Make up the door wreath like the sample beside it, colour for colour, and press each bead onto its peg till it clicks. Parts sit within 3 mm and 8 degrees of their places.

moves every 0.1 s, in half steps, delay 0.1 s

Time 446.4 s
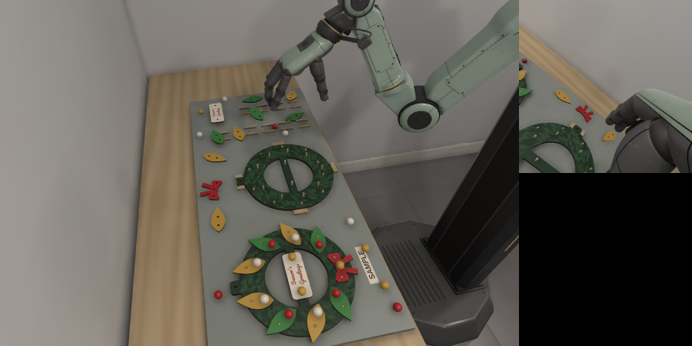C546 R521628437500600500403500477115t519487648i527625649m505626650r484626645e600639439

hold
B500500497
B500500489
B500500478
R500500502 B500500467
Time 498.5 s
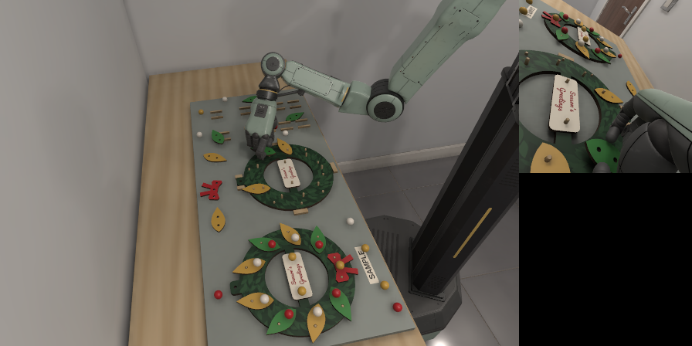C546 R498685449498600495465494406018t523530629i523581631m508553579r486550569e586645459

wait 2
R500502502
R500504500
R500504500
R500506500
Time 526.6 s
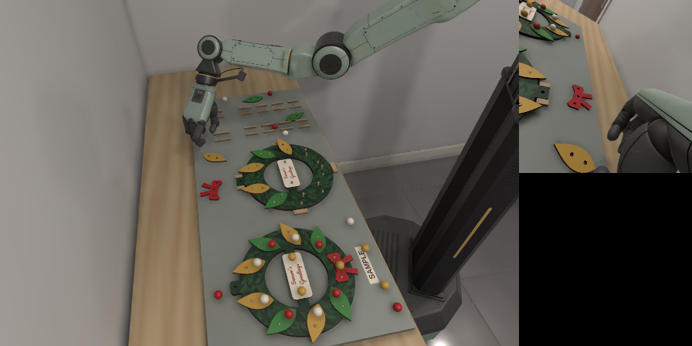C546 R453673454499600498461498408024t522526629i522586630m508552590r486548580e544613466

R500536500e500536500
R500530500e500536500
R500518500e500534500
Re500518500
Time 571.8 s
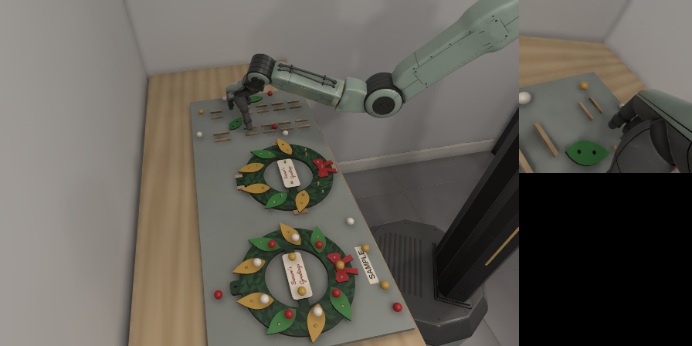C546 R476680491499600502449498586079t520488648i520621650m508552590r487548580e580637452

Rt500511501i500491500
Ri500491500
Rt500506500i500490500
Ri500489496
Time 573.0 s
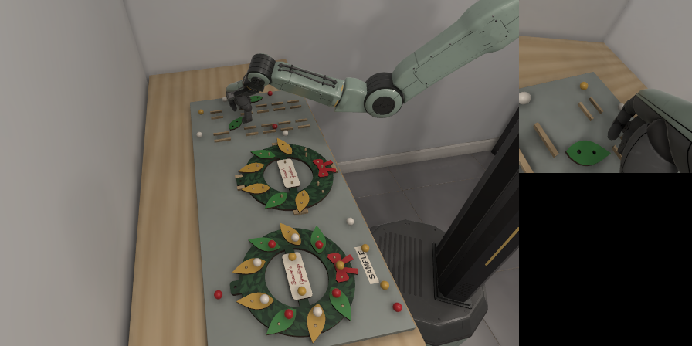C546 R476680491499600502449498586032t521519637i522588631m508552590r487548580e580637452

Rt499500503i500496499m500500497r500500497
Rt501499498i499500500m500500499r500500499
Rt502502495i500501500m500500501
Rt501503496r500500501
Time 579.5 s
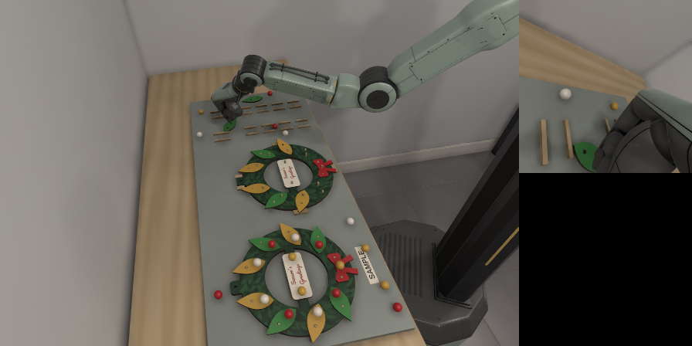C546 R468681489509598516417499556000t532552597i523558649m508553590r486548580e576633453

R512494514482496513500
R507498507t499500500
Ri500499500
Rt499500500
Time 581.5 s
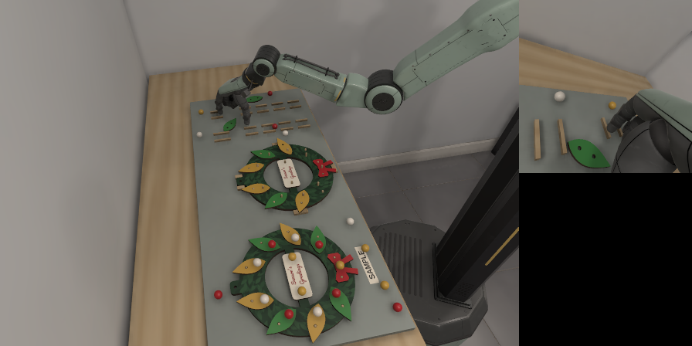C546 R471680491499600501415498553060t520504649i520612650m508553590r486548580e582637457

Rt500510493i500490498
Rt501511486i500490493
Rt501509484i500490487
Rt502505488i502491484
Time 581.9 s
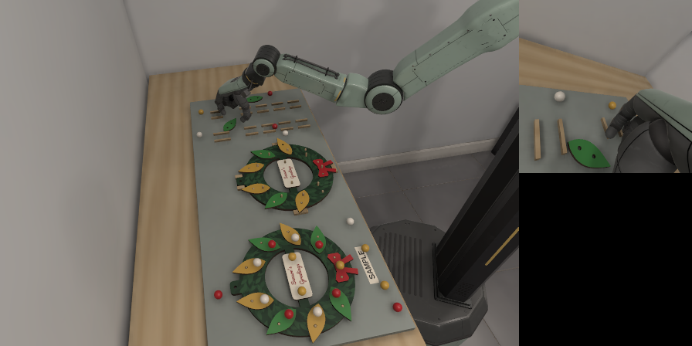C546 R471680491499600501415498553037t520518639i520598645m508553590r486548580e582637457

Rt501506493i502491488
Rt501506496i500501502
Rt501507498i499501506m500500497r500500497
Rt500499499i501498497m501500500r501500500
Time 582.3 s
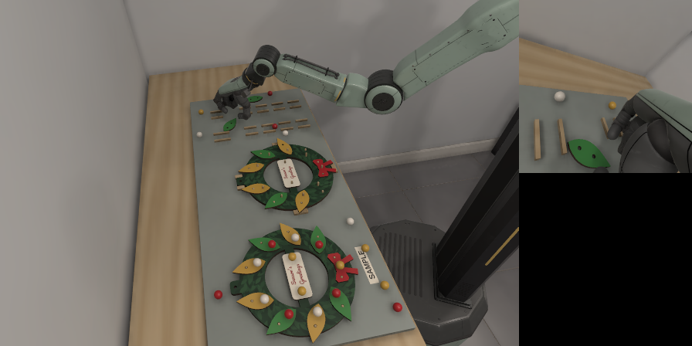C546 R471680491499600501415498553027t522526629i521591636m508553590r486548580e582637457

Rt500499500i501497493m500500501r500500501
Rt500499501i501499495
Ri500498499
Rt500501500i501496500m500500499r500500499
Ri500499500m501500500r500500499
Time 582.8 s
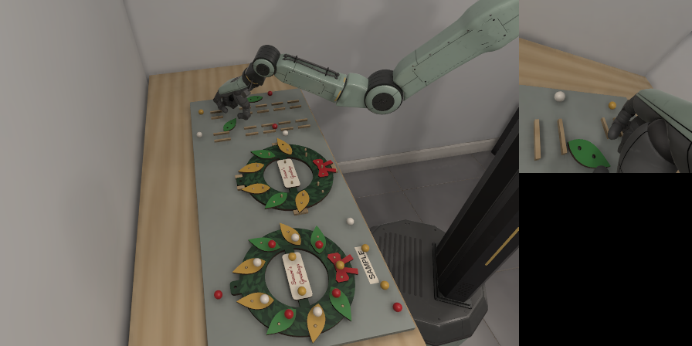C546 R471680491499600501415498553025t522526629i522588630m508553590r486548580e582637457

Ri500499500m500500501
Ri500501500m500500501
Rr500500501
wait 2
R487514496500498500500
R475528492500494500500
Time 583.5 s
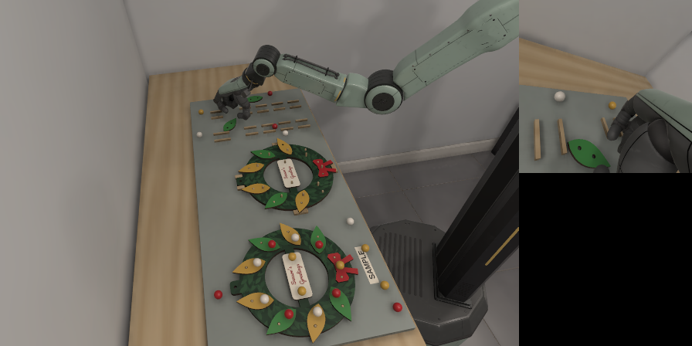C546 R471680491499600501415498553023t522527629i523586630m508553590r486548580e582637457

R477536492500494500500
R485538495500496502500
R494532497
R500522498500498502500
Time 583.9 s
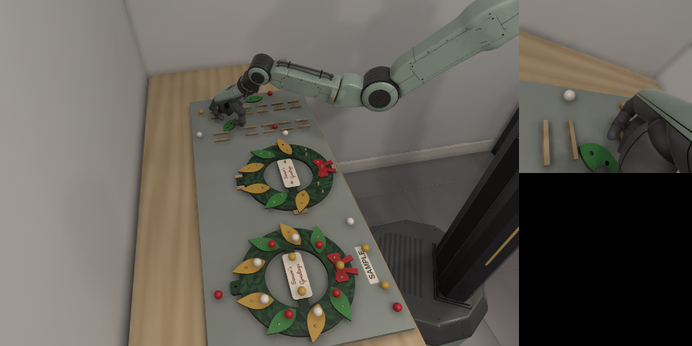C546 R466687490499600501413499550023t522527629i523586630m508553590r486548580e579635457

R502520498
R500516500500500500500
R500510500
R500506500
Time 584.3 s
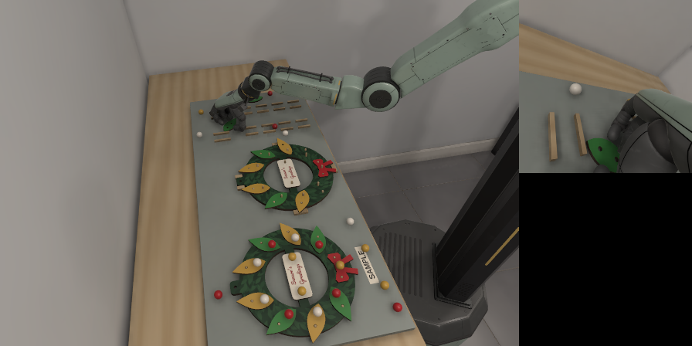C546 R466692490498600501413498549023t522527629i523586630m508553590r486548580e579635457

hold
Ri499500501
Rt500501501i500499501
Rt500505500i500496500
Ri500495500
hold
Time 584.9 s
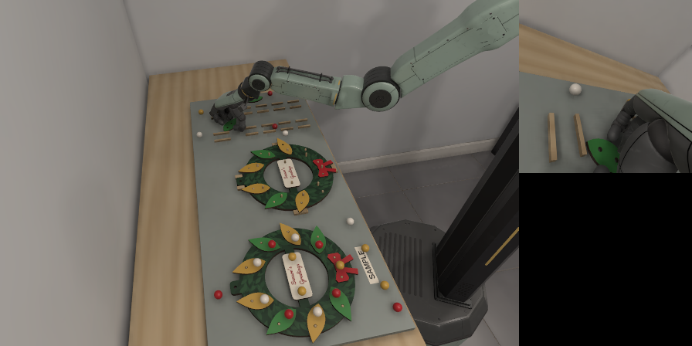C546 R466692490498600501413498549022t522527629i522585630m508553590r486548580e579635457

Ri500495500
Rt500498500i500499500m500500499
Rt500501499i500498499m500500497r500500497
Ri500497499m500499496r500500496
Rt500503500m500500496
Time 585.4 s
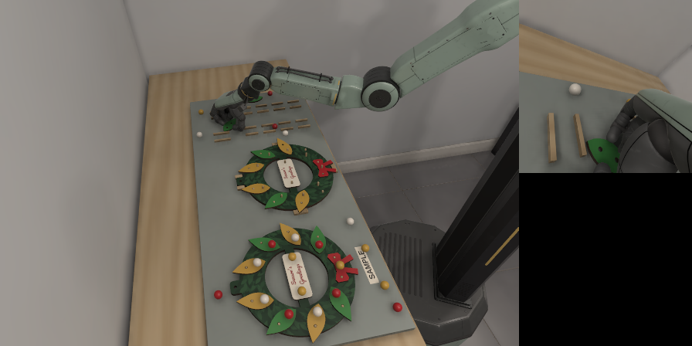C546 R466692490498600501413498549018t522530628i523582630m508553588r486548578e579635457

Rm500500496r500500496
Ri500496499m500500496
Rm500500496r500500497
Rm500500496r500501497
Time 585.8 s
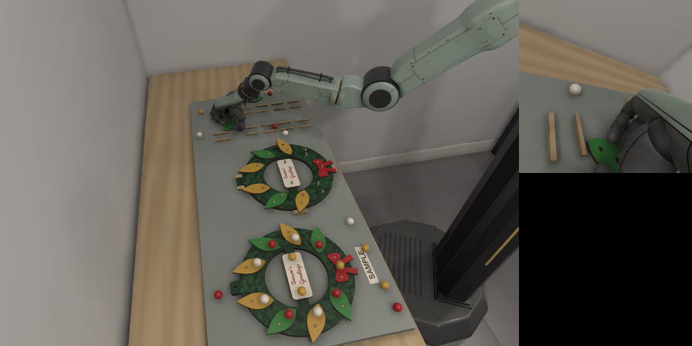C546 R466692490498600501413498549018t522530628i523582630m508552583r486548574e579635457

R502504500
R502496500m500501497r500501497
R502486498
R502468498r500501498
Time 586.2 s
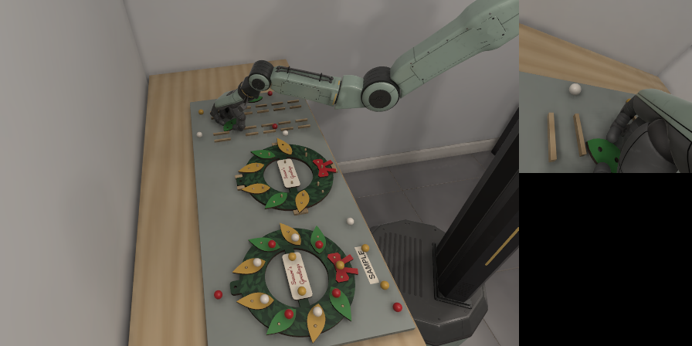C546 R466691490498600501413498549018t522530629i523581630m508553579r486550570e579635457

R509454493500498500500
R530452481500494500500
R552456468500490500500
R572472457500486500500
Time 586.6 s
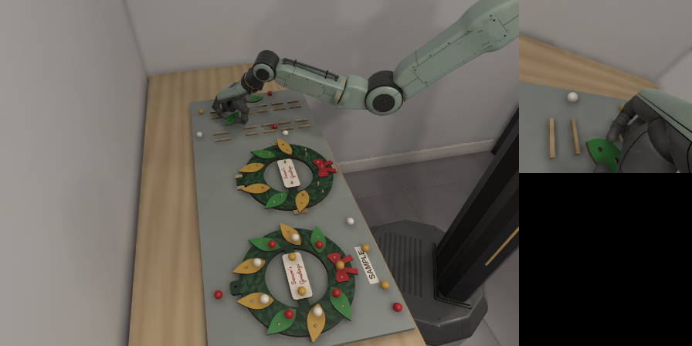C546 R471682487498600501411498546018t522530629i523581630m508553578r486550569e582638456

R583488451500484498500
R588498448500482498500
R586500445498482498500
R586502447498484498500
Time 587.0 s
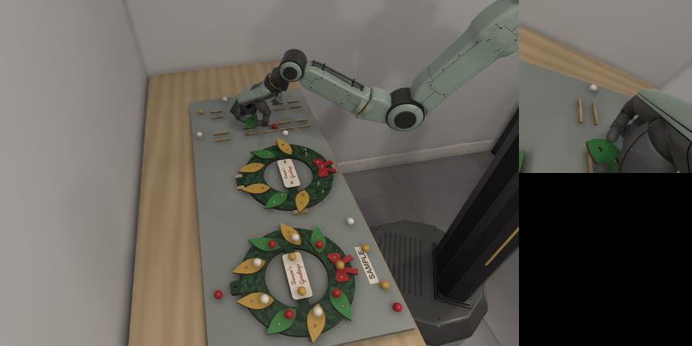C546 R489679476497600501406497535018t522530629i523581630m508553578r486550569e598649452

R588502448500484498500
R588502446500482498500
R588502446498482498500
R588502448498482498500
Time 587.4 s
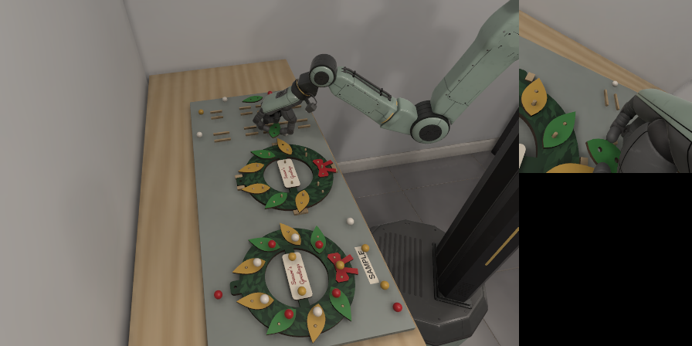C546 R508679464497600502403497523018t522530629i523581630m508553578r486550569e615656447

R585502449498482498500
R577508454500484498500
R563518460500488500500
R541528472498492500500
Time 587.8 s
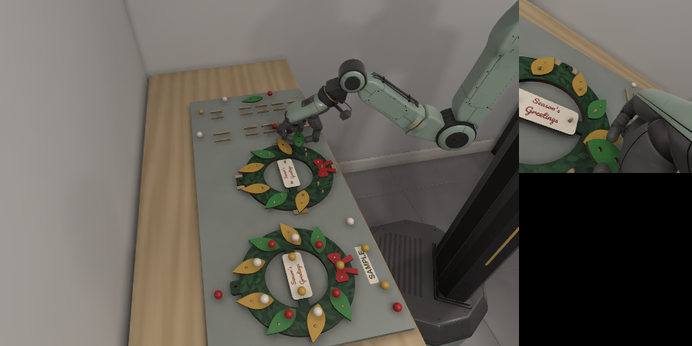C546 R526680454497600502401496511018t522530629i523581630m508553578r486550569e633660443

R520534487
R509526495498498498500t501503498
hold
hold
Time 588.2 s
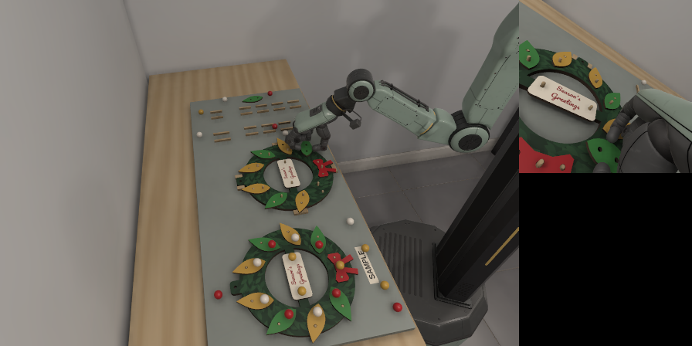C546 R531685451497600501400497508018t523530629i523582630m508553578r486550569e642661441

hold
hold
R500500500500496500500
R500500500500492500500
R500502502
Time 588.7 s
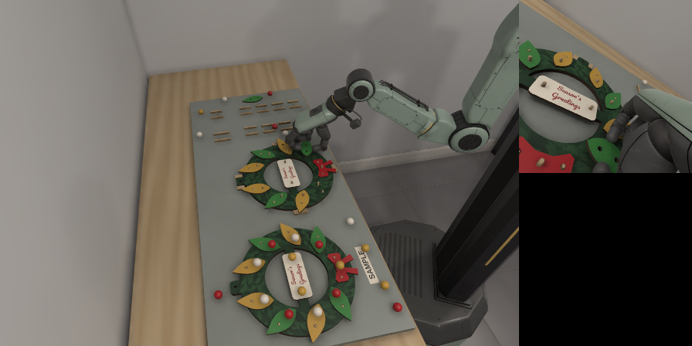C546 R531685451497600501400497507018t523530629i523582630m508553578r486550569e641661441

R500504500
R500506500
R500506500
R500506500
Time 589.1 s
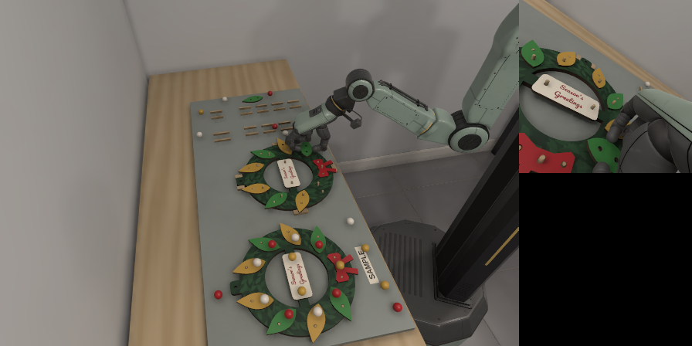C546 R531686451497600500400497504018t523530629i523582630m508553578r486550569e642661441

R500508500
R500508500
R502508500
R502508500
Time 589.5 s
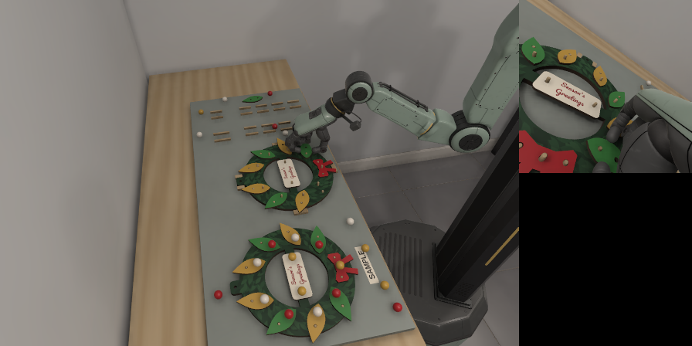C546 R531688451497600500400497504018t523530629i523582630m508553578r486550569e642661441

R500508500
hold
hold
Rt499502499i500497499
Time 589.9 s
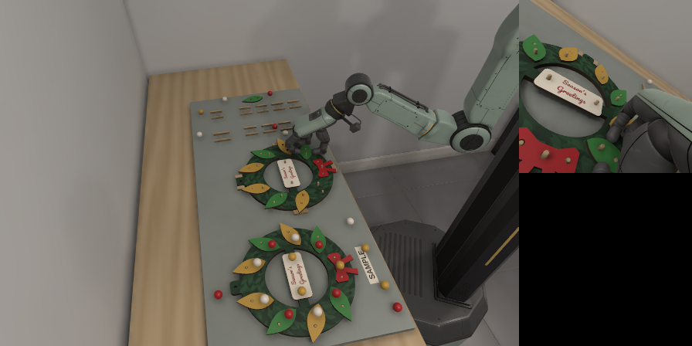C546 R531689451497600500400497504018t523531628i523582630m508553578r486550569e643661441

Rt500501500i500499500
Rt500499500i500501500
hold
Rt500498500i500502500
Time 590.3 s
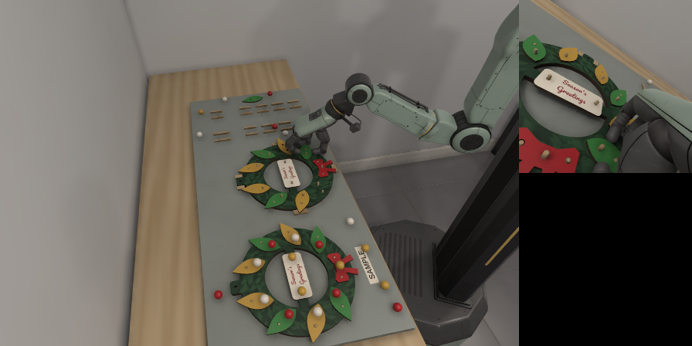C546 R531689451497600500400497504018t523530629i523582630m508553578r486550569e643661441

hold
Rt500497500i500503500m500499503r500499503
Rt500497500i500503500m500499507r500499506
Rm500500507r500498507
Rt499499500i499501500m500500507r500499506
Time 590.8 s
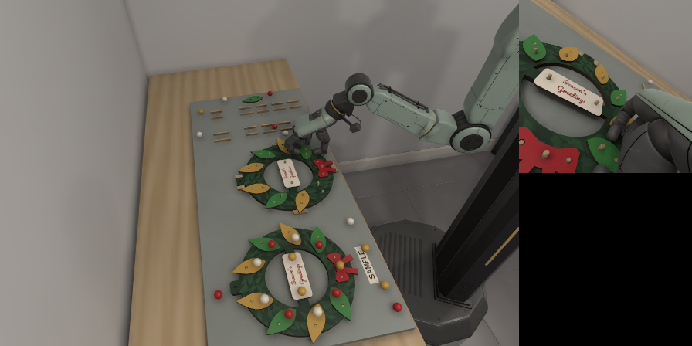C546 R531689451497600500400497504023t523527628i523586630m508552581r486549572e643661441

R500496502m500500505r500500505
R500476502r500500503
R497456508500504500500
R485454530500514500500m500500501
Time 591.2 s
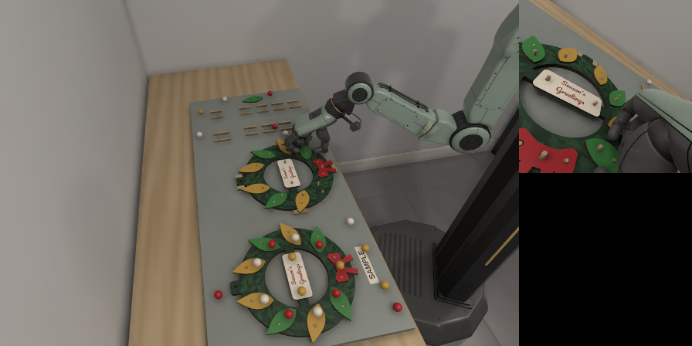C546 R531687451497600500400497504024t522526628i522587630m508552589r486549579e642661441

R473462554500526500500
R464478573500534498500
R458492584500538498500
R457500586500540500500
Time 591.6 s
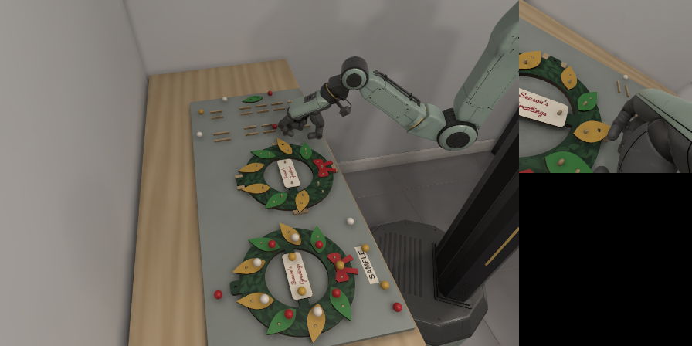C546 R525679462497600501403497522024t522526628i522587630m508552590r486548579e633660443

R457500588502542500500
R457500588502542500500
R457500588502540500500
R457500588502540500500
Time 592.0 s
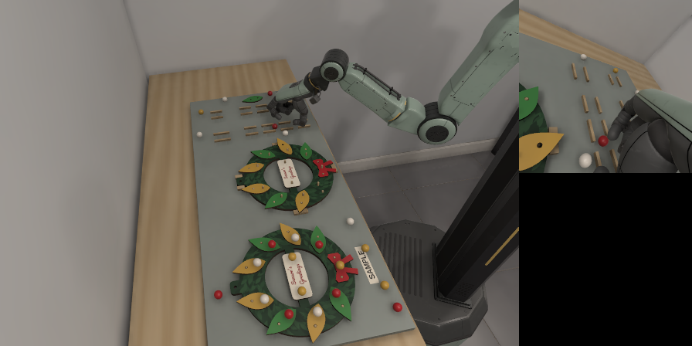C546 R517679479498600501412498548024t522526628i522587630m508552590r486548579e620658448

R457500586502542500500
R457500586502542500500
R457500588502540500500
R457500588502540500500
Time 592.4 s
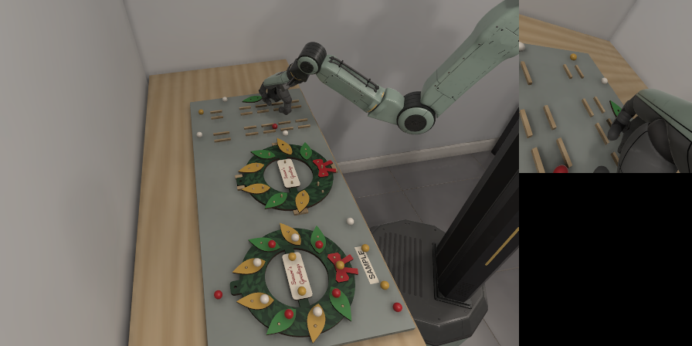C546 R506679501499600501434499575024t522526628i522587630m508552590r486548579e606652454

R457500586502540500500
R460500581502538502500
R464502569502534502500
R473506554502526500500
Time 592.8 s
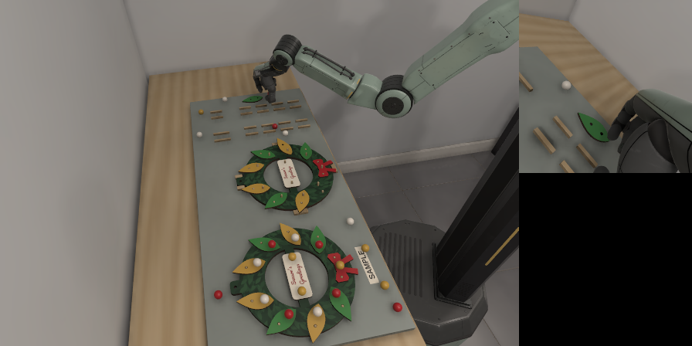C546 R497679520500600501460499592024t522526628i522587630m508552590r486548579e591643462

R479508539502518500500
R489506520
hold
hold
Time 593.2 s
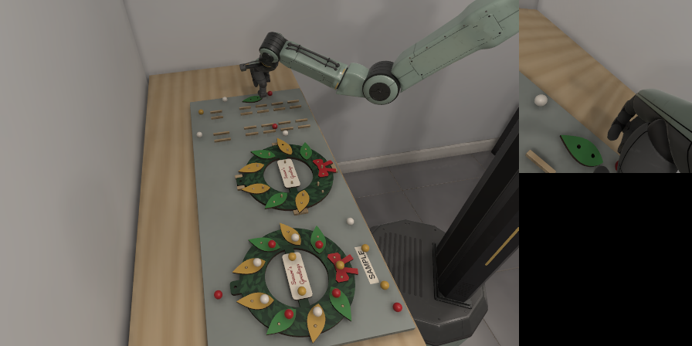C546 R492680529500600501473499596024t522526628i522587630m508552590r486548579e583636467

R500500498500500500500
hold
hold
Rt505502502i500504502m500500501
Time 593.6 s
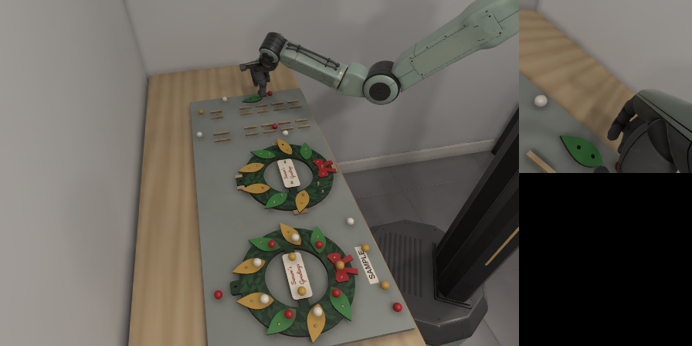C546 R492680529500600502473498596024t522526628i522587630m508552590r486548579e583636467

Rt531518504i499525508m499499518r500499508
Rt553542495i502549507m497535554r498510540
Rt553562477i508568489m497598551r494559563
Rt525570462i512555479m499620513r491611536
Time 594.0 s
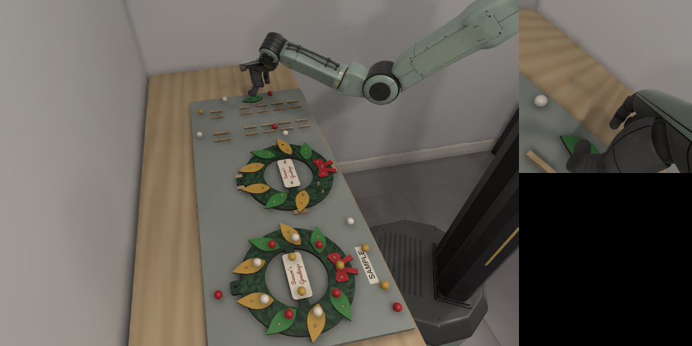C546 R493680529500600502473498596022t555543633i521614639m507555617r487547595e583636467

Rt494559464i510530482m501586481r493606496
Rt485534478i505511490r498560476
Rt493510492i500499501m500507494
Rt497492508i493474522m499474515r501493505
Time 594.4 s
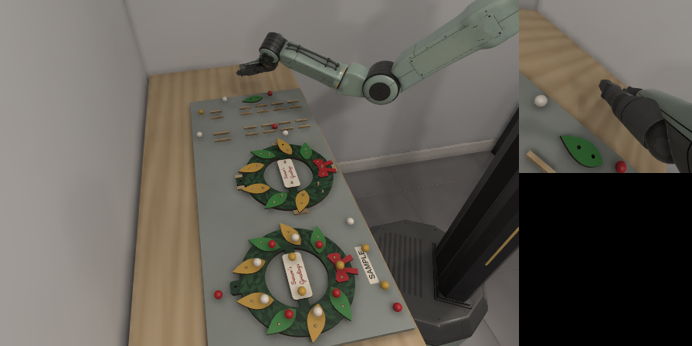C546 R492680529500600502473498596033t576620590i534670619m506676630r477664625e583636467

Rt492474516i489434535m499418517r503446522
Rt478459515i491404526m501387477r507396498
Rt464449502i496423509m503413446r508400453
Rt467458492i501458497m502463453r505443442
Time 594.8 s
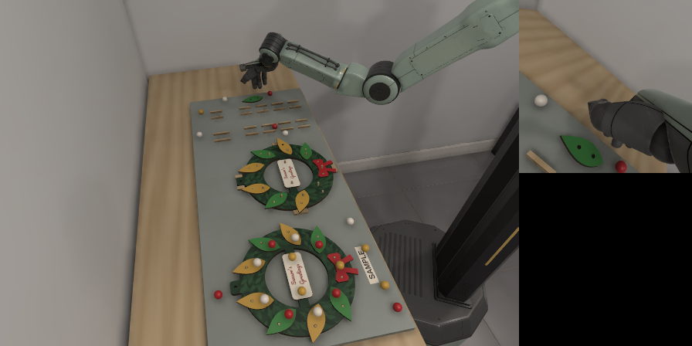C546 R492680529500600501473499596000t557589606i521587654m506570628r483580635e583636467

Rt478474493i501488498
Rt490490496i501495499m501498492
Rt496498497m500500494r500500493
R496502499501496494500t498499498
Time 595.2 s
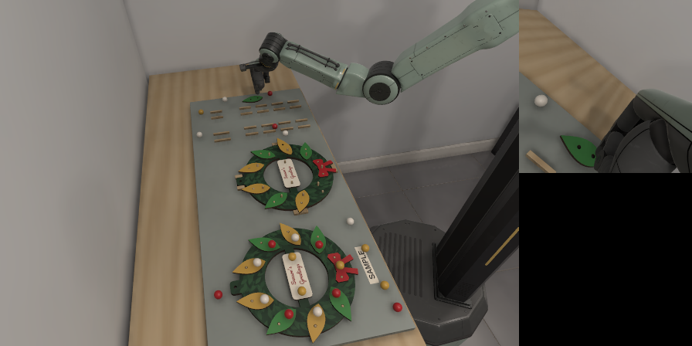C546 R492680529500600502473498596000t530554599i523562650m508552593r486548585e583636467

R486504500505486483500t498499498i500496499
R478506498508476475500
R476506498508474475500t499500498
R478506496510476475500t499500499
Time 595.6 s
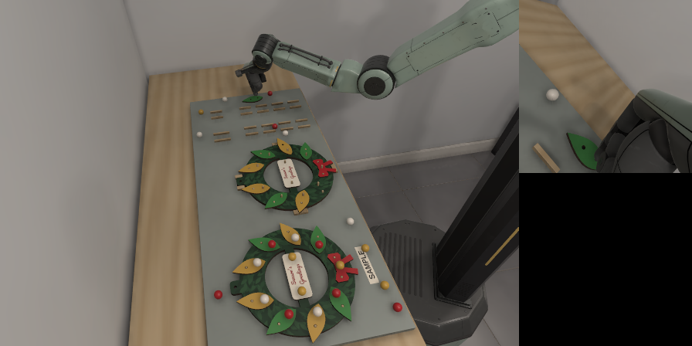C546 R490681529511599505463499593000t528553597i523558649m508553590r486548580e579632467

R480506497512476476500
R482508497512476478500
R484514497511482484500
R488518498508488489500
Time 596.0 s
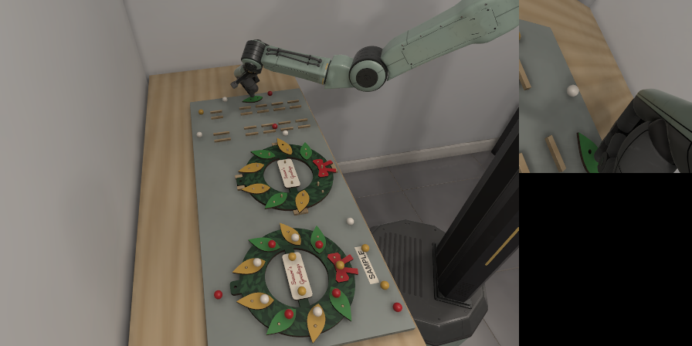C546 R486683529529594518445500584000t527553596i523557649m508553590r486548580e572625467

R496514499
R500508500
R502506500
R499504506
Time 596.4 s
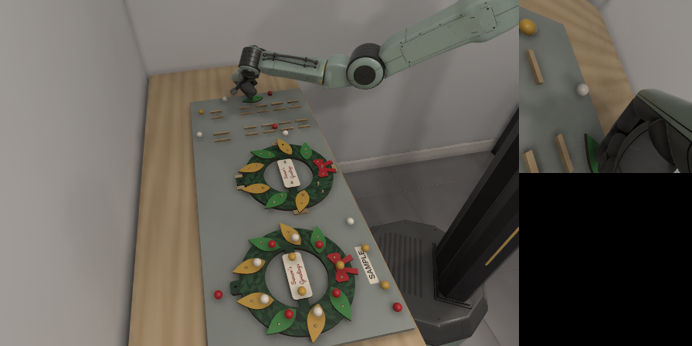C546 R485686529531593522442500582000t527553596i523557649m508553590r486548580e569622467

R497504516
R496504526
R495502528
R496502522
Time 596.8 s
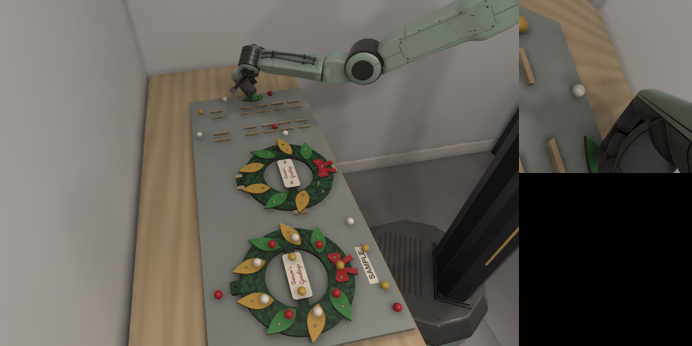C546 R484686533531593522442500582000t527553596i524555648m508553590r486548580e568620468

hold
R502498502
R500492502i499504501
R502484502497504504500i499503501
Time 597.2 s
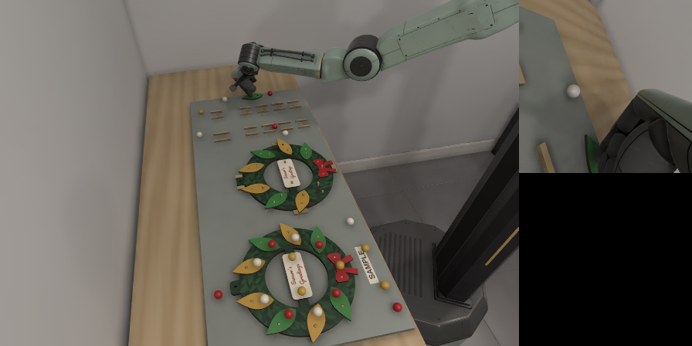C546 R484686535531593522442500582000t527553596i523557649m508553590r486548580e567618470

R508478501494510509500i500502501
R514480500491516517500i500500501
R520486501489520520500i500499500
R522492502488524522500i500499500
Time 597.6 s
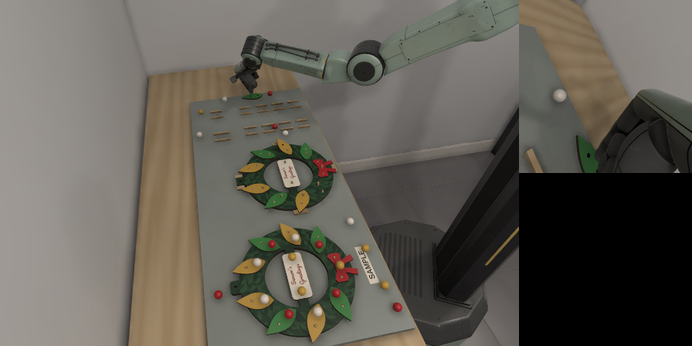C546 R486682535523596514450499587000t527553596i523558649m508553590r486548580e570622470

R522494504490526525500
R522494502491526527500
R522494500492524525500
R516494501493518519500
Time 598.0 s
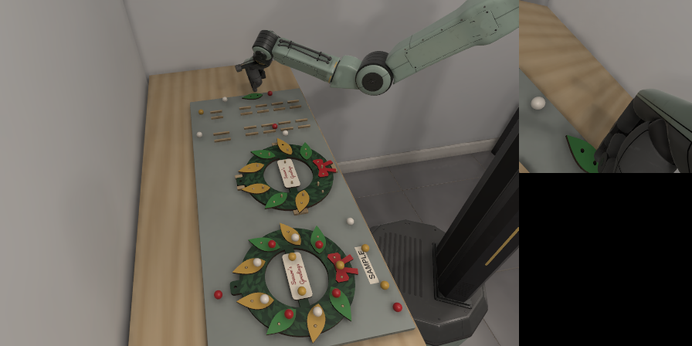C546 R490680535506600504468498595000t527553596i523557649m508553590r486548580e578630470

R508498501496510510500
hold
R498502498500500498500
hold
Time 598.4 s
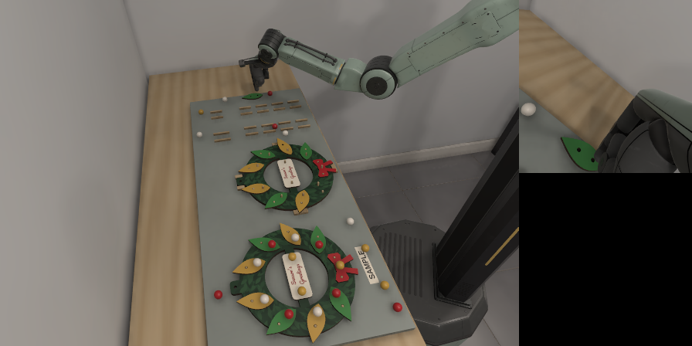C546 R492680535499600501474498597000t527553596i523557649m508553590r486548580e582633470

Rt500501502i499504501
Rt499499518i497520505
Rt496480544i496540505
Rt493447548i496552501
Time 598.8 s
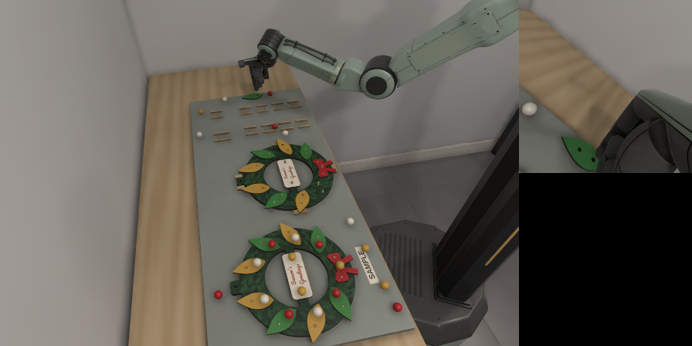C546 R491680534500600502474498597000t526553609i521569652m508553590r486548580e581633470

Rt494441530i499545496
Rt497457507i501529494
Rt499481498
Rt500492498
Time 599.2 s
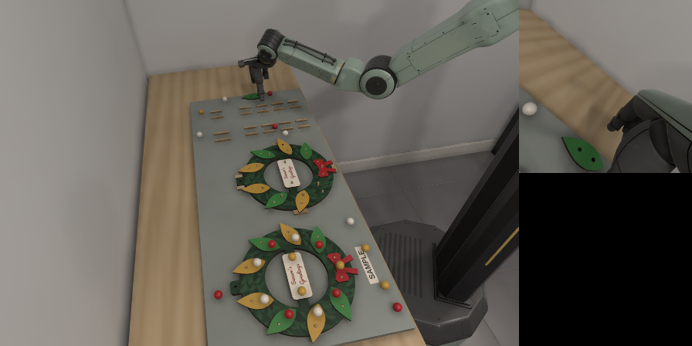C546 R491680534500600502474498597071t520494649i520617651m508553590r486548580e581633470

hold
Rt500499500
Rt500504501i499499500
Rt500508501i499495500
Rt500511501i500493499
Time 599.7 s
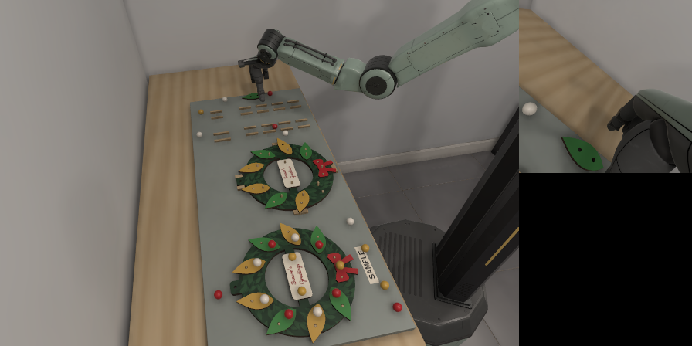C546 R491680534500600502474498597077t520489648i520617651m508553590r486548580e581633470

Rt500510501i500495499
Ri500497498
Rt500505498i500496499
Rt500504498i500493499
